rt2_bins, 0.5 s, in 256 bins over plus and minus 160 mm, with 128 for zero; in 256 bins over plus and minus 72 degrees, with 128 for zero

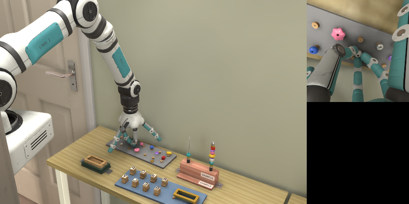R 600 -183 26, 4 -1 -100, 80 59 2, 10, tips 0 -13 147, 104 -34 137, 8 11 146, -7 10 147, -105 -34 136. Base. Camera -585 -613 832, 86 25 -44, 28 -96 0

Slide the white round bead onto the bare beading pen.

0 127 126 151 128 128 128 255 128 129 128 127 128 129 127 128 128 128 128 128 134 130 132 128 128 128
